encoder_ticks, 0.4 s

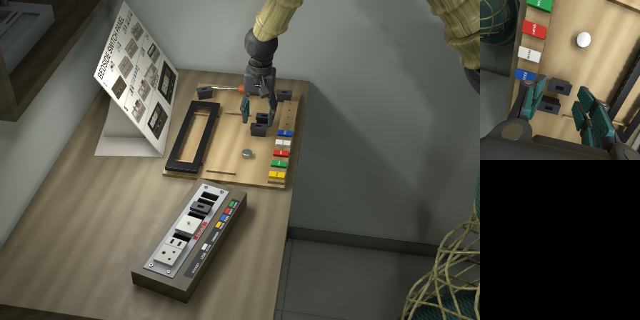R joints 144 17 -38 119 23 -25 60, 506 -595 860, 1 0 -100, 86 -51 0, 58. Torso joints 583. Base. Camera 1052 650 1868, -28 -70 -65, -93 36 0
3692,2246,1619,3398,2313,1766,2726,58,583,0,0,2048

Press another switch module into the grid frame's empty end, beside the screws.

3681,2255,1629,3400,2317,1783,2724,58,583,0,0,2048
